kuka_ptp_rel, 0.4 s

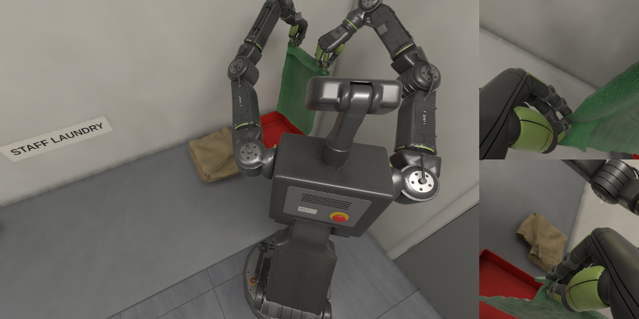R joints 115 4 -77 43 134 -101 -74, 481 34 501, 12 10 -99, -61 79 1, 0, tips 16 38 125, 22 51 126, 4 51 126, -13 47 122, -27 48 109. L joints 110 20 -64 43 86 -87 -26, 642 166 505, 14 10 -99, -66 75 -2, 0, tips 19 -44 122, 24 -59 126, 4 -53 124, -13 -49 122, -28 -51 109. Torso joints 464. Base. Camera -408 115 973, 61 19 -77, 25 -97 -4

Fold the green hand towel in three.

; hold
